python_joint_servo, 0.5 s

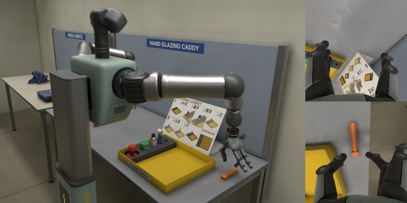R joints 99 52 -127 91 -58 3 -140, 544 -383 93, 5 -1 -100, -2 -100 0, 48, tips 0 -34 145, 23 99 132, 0 32 147, -23 99 133. L joints 121 64 -125 119 -72 0 -9, 488 348 238, 17 0 -98, 86 49 15, 126, tips 0 76 145, 23 -74 147, 0 -74 147, -23 -74 147. Torso joints 829. Base. Camera -500 -1022 772, 61 74 -30, 77 -63 1
right.servo_j([1.729, 0.905, -2.222, 1.582, -1.005, 0.053, -2.447])
right.gripper.move(0.048)
right.move_thumb(0.000, -0.034, 0.145)
right.move_index(0.023, 0.099, 0.132)
right.move_middle(0.000, 0.032, 0.147)
right.move_ring(-0.023, 0.099, 0.133)
left.servo_j([2.113, 1.124, -2.178, 2.077, -1.257, 0.004, -0.149])
left.gripper.move(0.126)
left.move_thumb(0.000, 0.076, 0.145)
left.move_index(0.023, -0.074, 0.147)
left.move_middle(0.000, -0.074, 0.147)
left.move_ring(-0.023, -0.074, 0.147)
torso.move(0.829)
base.move(0.000, 0.000, 0.000)

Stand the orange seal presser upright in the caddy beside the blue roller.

right.servo_j([1.713, 0.913, -2.223, 1.601, -0.990, 0.032, -2.439])
right.move_index(0.023, 0.103, 0.128)
right.move_ring(-0.023, 0.102, 0.130)
